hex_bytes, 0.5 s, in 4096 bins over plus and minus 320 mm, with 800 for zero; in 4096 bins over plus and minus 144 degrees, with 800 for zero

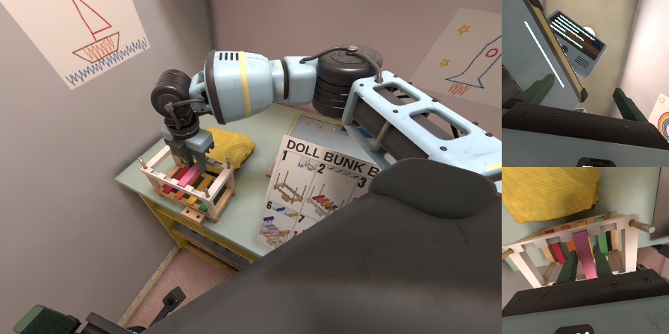R -146 411 351, 0 100 0, 90 0 -44, 30. L -145 244 -10, 17 -98 10, -93 -13 35, 110. Base. Head -30 50. Camera 549, 0 76 64, 100 0 0

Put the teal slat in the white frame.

91D8517428008017EFBD2800800800800800800000800800800800800
